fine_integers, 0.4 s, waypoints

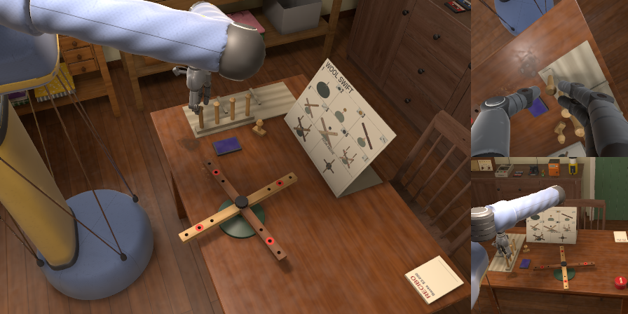R 572 -60 909, 0 0 -100, 56 83 0, 32, tips 0 -29 177, 15 24 178, -15 27 178. Base. Camera 338 -1143 1917, 21 61 -77, 95 -32 1
57239,-6035,90879,9126,30023,-18,3195,0,-2871,17668,1517,2438,17803,-1517,2710,17786,0,0,0

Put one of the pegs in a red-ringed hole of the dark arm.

57237,-6066,86562,9140,30035,-5,2580,0,-2380,17668,1517,2188,17802,-1517,2421,17835,-5,-6,-6
